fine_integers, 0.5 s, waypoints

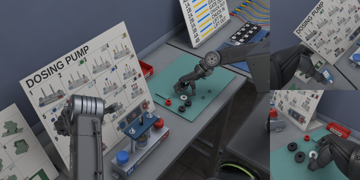R 483 -295 29, -17 40 -90, 92 39 0, 22, tips 13 15 92, 14 63 93, 5 37 62, -8 34 55, -18 33 50. L 466 288 303, 0 0 -100, -99 15 0, 60, tips 13 11 103, 13 -87 104, 5 -37 62, -9 -34 56, -18 -33 50. Base. Camera -7 587 934, 50 -56 -66, -76 -65 -2
48292,-29488,2934,-15187,-22808,-3480,2211,1327,1524,9204,1360,6310,9270,509,3680,6156,-846,3358,5491,-1768,3277,4954,46611,28816,30285,20415,-23854,21,6012,1274,1061,10321,1253,-8740,10435,486,-3681,6207,-853,-3395,5576,-1803,-3277,5012,0,0,0

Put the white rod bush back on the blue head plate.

48260,-29397,812,-15219,-22809,-3468,2560,1310,1290,9023,1308,6578,9091,508,3593,6262,-849,3361,5497,-1722,3275,5010,46617,28816,30282,20408,-23844,37,5994,1262,1036,10329,1307,-8907,10423,485,-3680,6197,-857,-3410,5568,-1762,-3247,5033,11,4,2
